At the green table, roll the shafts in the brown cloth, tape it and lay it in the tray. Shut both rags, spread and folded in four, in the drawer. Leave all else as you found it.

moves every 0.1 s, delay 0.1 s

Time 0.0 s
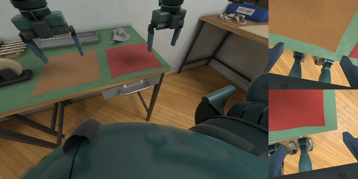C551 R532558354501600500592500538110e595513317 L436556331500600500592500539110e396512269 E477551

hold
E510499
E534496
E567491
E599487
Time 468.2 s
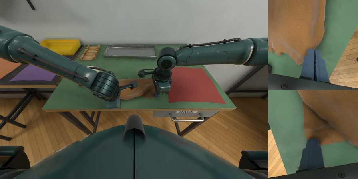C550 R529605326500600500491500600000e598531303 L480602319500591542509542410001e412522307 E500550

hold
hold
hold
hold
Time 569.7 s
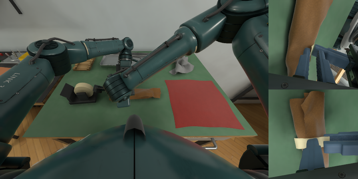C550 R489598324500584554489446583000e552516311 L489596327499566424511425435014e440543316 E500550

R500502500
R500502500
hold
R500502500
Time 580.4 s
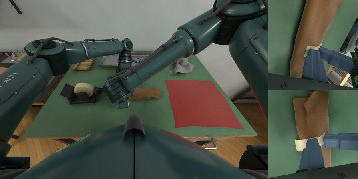C549 R489600324501584554488446583000e552517311 L489600328499571429512430430000e438543316 E500550

L500503500
L500503500
L500503500
L500500500
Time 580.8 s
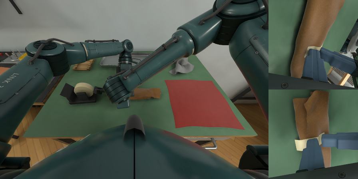C549 R489600324501584554488446583000e552517311 L489601328499571429511430430000e438544316 E500550

hold
hold
hold
hold
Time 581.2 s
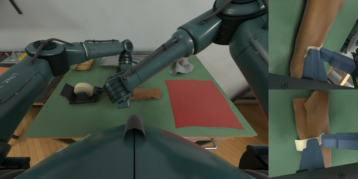C549 R489600324501584554488446583000e552517311 L489601328499571429512430430000e438543316 E500550

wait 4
L500501500
L500502500
hold
hold
hold
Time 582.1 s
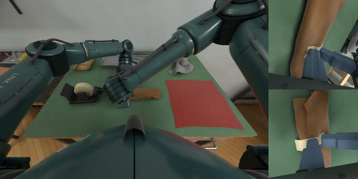C549 R489600324501584554488446583000e552517311 L489601328499571429511430430000e438543316 E500550

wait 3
R500500500
R500499499
R500496498500501500500
R501494497499501500500
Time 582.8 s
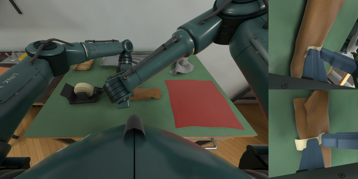C550 R489599323501584554489446583000e552516311 L489601328499571429511430430000e438543315 E500550

R501495495497500500500
R500497493495500500500
R500499491493500500500
R500501490492500500500
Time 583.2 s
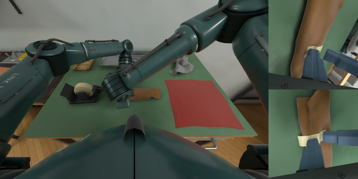C549 R490598320501587548489452587000e553516311 L489601328499571429511430430000e438543316 E500550

R501502489491500500500
R500502490491500500500
R500503491492500500500
R500505492493500500500
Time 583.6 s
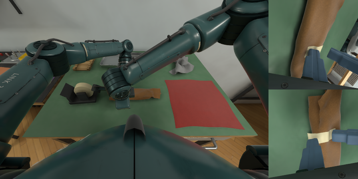C550 R490599316501593537489463592000e556517311 L489601328499571429511430430000e438544315 E500550

R500507494493500500500
R501509497494500500500
R501510498495500501500
R500509498495500500500
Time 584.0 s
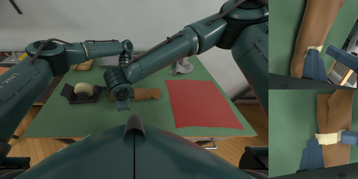C550 R490602314500596529489472595000e557521312 L489601328499571429511430430000e438544316 E500550

R500506499496500500500
R500504499498500500500
hold
hold
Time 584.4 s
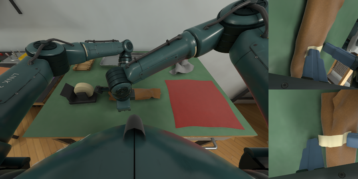C550 R490604314500597525489475596000e558523313 L489601328499571429511430430000e438544316 E500550

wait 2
R499498500 L499498502
R499495499499500500510 L499494503500500500510
R500491498499500500507 L495488505502500500507
R500488499499500500510e503491498 L489484507505500499506
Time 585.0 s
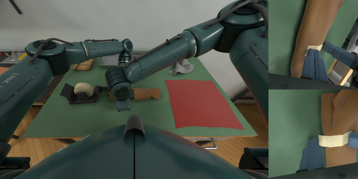C550 R490603313500597524489476597003e558522312 L489599329499571429511430430008e438542315 E500550

R500487501499500500500e504492498 L481485507509500499500
R500488503498500500510e504493498 L476489505511501500508
R500489503498500500500 L476490505511501500500
R500489504498500500510 L476490505511500499508
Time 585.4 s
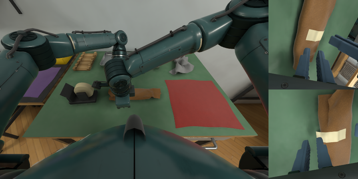C550 R490597314500598522489478597016e560518312 L480593332499580440510440421016e426535314 E500550

R500491504498500500500 L477491503512501499500
R499493505498500500515 L479492500513501500509e471482488
R500495506498500500500 L482493497514501500500
R500497506497500500518 L484495494515501500509
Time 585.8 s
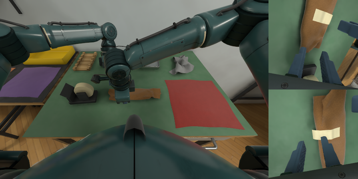C550 R489594316500598519489481598040e561518311 L471589332500590456509456411033e412528308 E500550

R500498507497500500500 L485496493516501500500
R500498507497500500518 L485495493515502499509
R500498507497500500500 L485495493515502499500
R500499507497500500518 L485495493515501500509
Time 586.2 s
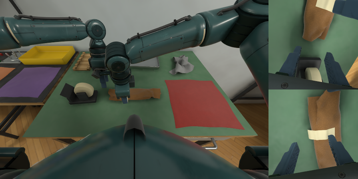C550 R490593319500599515489485598066e562519312 L464587330500598478506478403051e400524301 E500550

R500500507497500500500 L486494493515501500500
R500500508496500500519 L487495493514501500508
R499501512494500500500 L491497495509501500500e487496487
R500503514492500500511 L496499497e495496494
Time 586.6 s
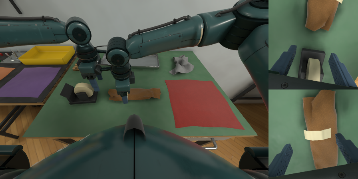C549 R490592322500600509489491599093e562522312 L459585327500600499505499400068e391522293 E500550

R500504512493500500500 L498500499
R500503507495500500500 L499500499
R500501503
L500500499500500500503
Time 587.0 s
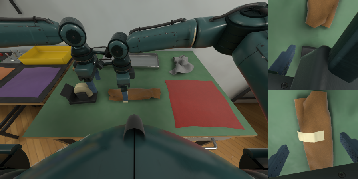C550 R490594327500600500489500599100e562525313 L458585326500600500504500400068e391521293 E500550

hold
hold
hold
hold
R500502500
